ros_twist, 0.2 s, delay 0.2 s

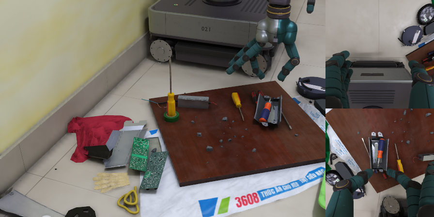R 369 -576 193, 1 -2 -100, -99 -14 0, 47, tips 0 -39 232, 37 161 210, 0 37 234, -37 160 211. L 449 -46 338, 0 0 -100, 0 -100 0, 202, tips 0 120 232, 37 -117 234, 0 -117 234, -37 -117 234. Camera 573 -2116 963, -34 78 -52, 92 39 -3

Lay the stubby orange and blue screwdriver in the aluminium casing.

right_twist: {linear: {x: -0.011, y: 0.017, z: 0.055}, angular: {x: 0.00, y: 0.00, z: 0.00}}
right_gripper: {position: 0.048}
right_thumb: {thumb_x: 0.000, thumb_y: 0.000, thumb_z: 0.000}
right_index: {index_x: 0.000, index_y: -0.005, index_z: 0.004}
right_middle: {middle_x: 0.000, middle_y: 0.000, middle_z: 0.000}
right_ring: {ring_x: 0.000, ring_y: 0.000, ring_z: 0.000}
left_twist: {linear: {x: 0.000, y: 0.000, z: 0.000}, angular: {x: 0.00, y: 0.00, z: 0.00}}
left_gripper: {position: 0.202}
left_thumb: {thumb_x: 0.000, thumb_y: 0.000, thumb_z: 0.000}
left_index: {index_x: 0.000, index_y: 0.000, index_z: 0.000}
left_middle: {middle_x: 0.000, middle_y: 0.000, middle_z: 0.000}
left_ring: {ring_x: 0.000, ring_y: 0.000, ring_z: 0.000}
